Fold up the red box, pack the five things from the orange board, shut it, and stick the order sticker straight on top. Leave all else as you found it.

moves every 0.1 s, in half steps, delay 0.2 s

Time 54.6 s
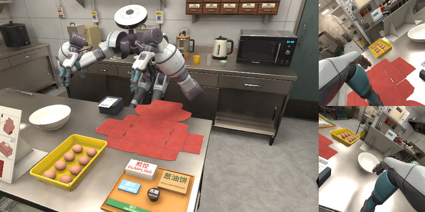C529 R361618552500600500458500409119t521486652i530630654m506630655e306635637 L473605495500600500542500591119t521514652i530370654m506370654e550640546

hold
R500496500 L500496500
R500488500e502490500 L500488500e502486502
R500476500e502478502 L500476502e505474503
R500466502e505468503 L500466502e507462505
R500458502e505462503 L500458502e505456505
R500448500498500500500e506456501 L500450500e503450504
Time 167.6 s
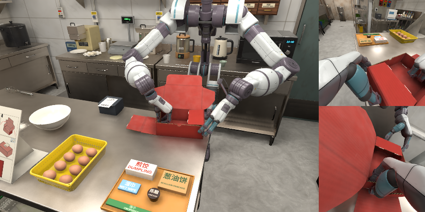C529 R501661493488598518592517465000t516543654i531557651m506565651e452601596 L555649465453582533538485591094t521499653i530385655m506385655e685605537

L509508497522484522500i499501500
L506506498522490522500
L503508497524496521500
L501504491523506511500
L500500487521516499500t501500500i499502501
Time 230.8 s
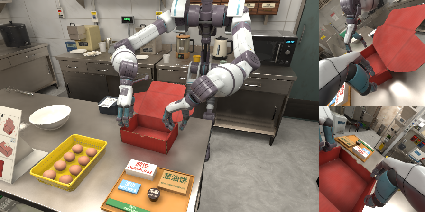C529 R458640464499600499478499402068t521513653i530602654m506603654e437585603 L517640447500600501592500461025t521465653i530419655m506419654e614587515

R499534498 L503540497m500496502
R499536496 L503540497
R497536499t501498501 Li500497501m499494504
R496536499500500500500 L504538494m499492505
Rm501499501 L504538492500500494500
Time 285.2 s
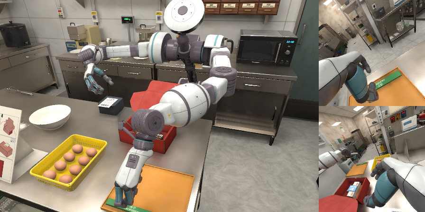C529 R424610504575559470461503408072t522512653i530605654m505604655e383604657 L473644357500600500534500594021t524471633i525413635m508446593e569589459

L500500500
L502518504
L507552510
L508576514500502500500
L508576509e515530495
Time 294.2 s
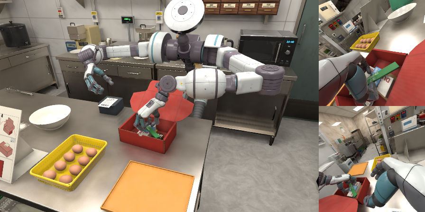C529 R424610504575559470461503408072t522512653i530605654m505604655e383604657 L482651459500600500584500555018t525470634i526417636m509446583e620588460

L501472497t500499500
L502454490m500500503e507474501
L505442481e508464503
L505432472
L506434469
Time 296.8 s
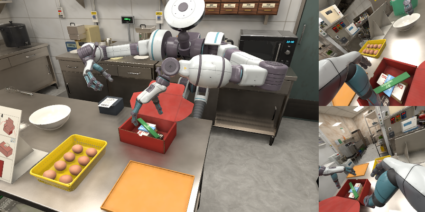C529 R424603504575559470461503408072t522512653i530605654m505604655e383604655 L483626452500600500584500555119t522513652i530370653m506370654e622584461

R500446500498500501500e503474492 L500448500e493486505
R500450500e502472495 L500450500498500501500e494480507
R502454499e501470493 L500454500e496480506
R502456499e501472493 L500458500e493480505
R500458500e502472495 L500460500e493480505
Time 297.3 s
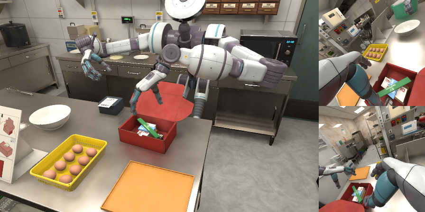C529 R424590504575559469461502408072t522512653i530605654m505604655e384598653 L483613452499600500584501555119t522513652i530370653m506370654e620581462

R500460500e503472497 L500460500e494478507
R500458500e503470497 L500456500e494474507
R500458500e503470497 L500456500e494474507
R500460500e503470497 L500460500e494474507
R500460500e503470497 L500460500e495476509
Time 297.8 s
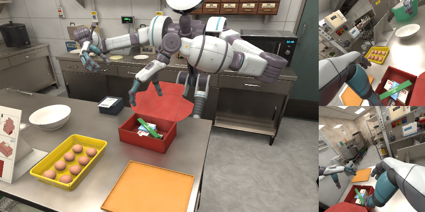C529 R424578504575558469461502408072t522512653i530605654m505604655e384590652 L483601452499600499584501555119t522513652i530370653m506370654e619575464

R500458500e505468496 L500458500e495474509
R500456500e505468496 L500456500e494472511
R500456500e505466496 L500458500e495472513
R500456500e507466497 L500458500e495474513
R500460500e507468497 L500460500e494478516
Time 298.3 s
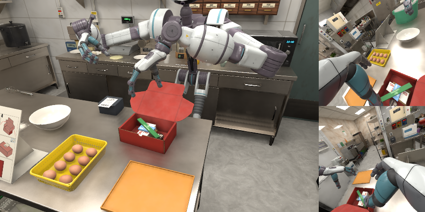C529 R424567504575558469461502408072t522512653i530605654m505604655e385583651 L483590452499600499584501555119t522513652i530370653m506370654e618569466

R500468500e509472496 L500468500e493482518
R500480500e511476500 L500480500e495488519
R499494498502500499500e508490499 L500498500502500499500e494506516
R499504498e505500496 L500508500e493518509
R499506498 Le494516502
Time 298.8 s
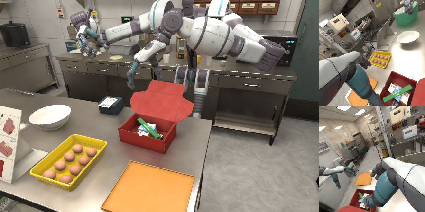C529 R424559504575558470461502408072t522512653i530605654m505604655e387575650 L483582453499600499584501555119t522513652i530370653m506370654e616563470

hold
hold
hold
hold
hold
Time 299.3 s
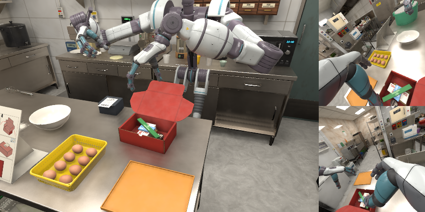C529 R424560504575558470461503408072t522512653i530605654m505604655e388575650 L483583452500600500584500555119t522513652i530370653m506370654e615566471

hold
hold
hold
hold
hold
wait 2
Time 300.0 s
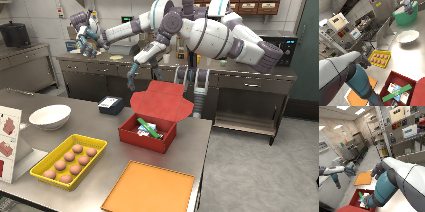C529 R424560504575558470461503408072t522512653i530605654m505604655e388575650 L483583453499600500584500555119t522513652i530370653m506370654e615566471

hold
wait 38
R515534515 L492526491500514500500t500497501i500504501m500501500
R532568530 L481552482500530500500m500504500
R543590540 L475570478502536499500
R543586538 L475564478500536500500m500503500
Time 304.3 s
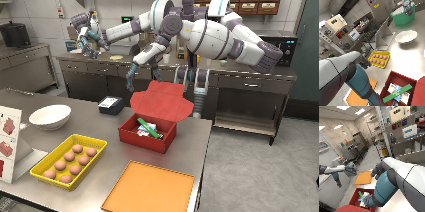C529 R425564506575559470461503408072t522512653i530605654m505604655e388575652 L482586451500600500587500549119t522512652i530372654m506370654e615566471

R543588538 L475568478500538500500
R543590540 L474570476500538500500
R543592540497500499500e532532554 L474572476500538500500
R543592540e537546551 L474570476500538500500
R543592540e539548546 L474570476501538502500
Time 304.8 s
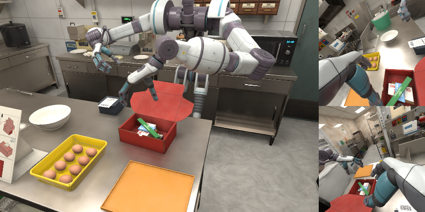C529 R437587516575559469461502408072t522512653i530605654m505604655e393576668 L476604445501600501598499518117t522511653i530374654m506374654e610574473

R543590540 L474570476501538502500
R545590539 L474570476498538501500
R544588537 L474570476498538501500
R558572523498500501500 L476578480500534500500
R572550500 L479584483500532500500
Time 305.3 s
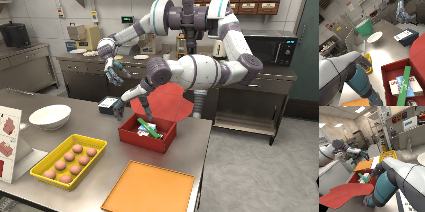C529 R448610526575558469461501408072t522512653i530605654m505604655e403587680 L469621439500600500599500483117t522511653i530374654m506374654e599581474

R588524477e524572466 L487590490499522498500e457524512
R593508462e531590445 L497592497499510498500e480526513
R587500460e535590439 L506578508
R576498465e536580443 L511552519498500501500
R571498472e538572447 L508526518
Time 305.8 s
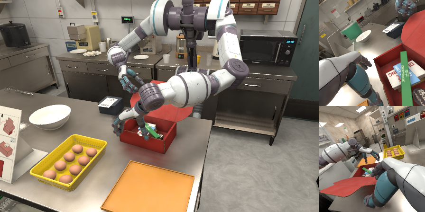C529 R466620524575558468461500408072t522512653i530605654m505604655e411604677 L465642437501600501593500464117t522511653i530374654m506374654e586587477

R564498472e538566447 L505512511
R542498477512498497500e517542443
R515498485525498493500e487510440
R497496488535498491500 Lt500499500
R493498490538498492500
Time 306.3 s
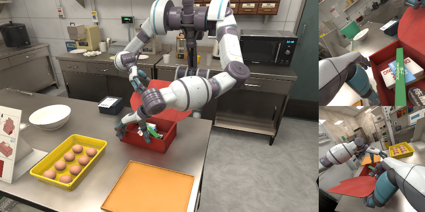C529 R483619516576558472461506408072t522512653i530605654m505604655e420621663 L467649440501600500593500464117t521510653i530374654m506374654e588591479

R495498489538498492500
R495500489537498490500
R494498485536498489500 Lt501501500
R490500482538498488500m498499500
R489500479540498487500m497500500
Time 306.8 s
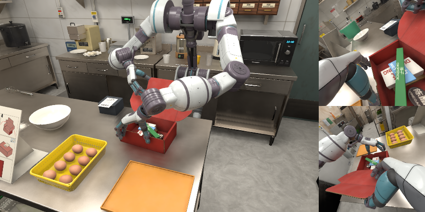C529 R482618514581557490464536414074t519510653i530605654m508605654e413618646 L467649440501600500593500464115t521509653i530374654m506374654e588591479

R488504477539498485500t504502501
R485508471539500485500
R483512466539502483500t505503501m496503501 Li500501500
R478522455533502486500t506504500m496505501 Li500501501
R476534445526502489500m497507501
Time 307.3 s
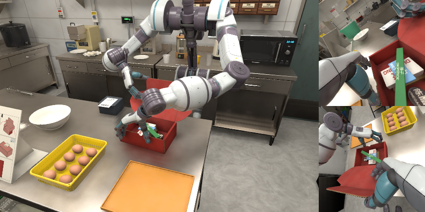C529 R480618508588547507472565429072t519510653i530605654m507600653e410617630 L467649440501600500593500464116t521510653i530374654m506374654e588591479

R476542445508500499500t505505500m498509502
R479546452489498509500m499510502
R487536469485498511500m499510502 Lt501499500
R494522487t503509500m499510501
Rt500506500m500505501 Li500499500
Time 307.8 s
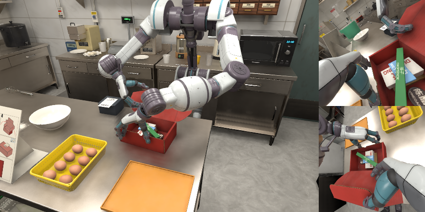C529 R475624498590542511474572435075t522507653i530605654m505601654e412619617 L467649440501600500593500464116t521510653i530375655m506374654e588591479

Rt498507500i500497500m501498500 Lt501501500
R499506498t498509500i500495500m501496500
R503492507502502499500t498510500i500494500m501495499 Lt501501499
R508464525506502498500t498510500
R498450540502500499500t498501500i500504500m500502500 Lt501500499
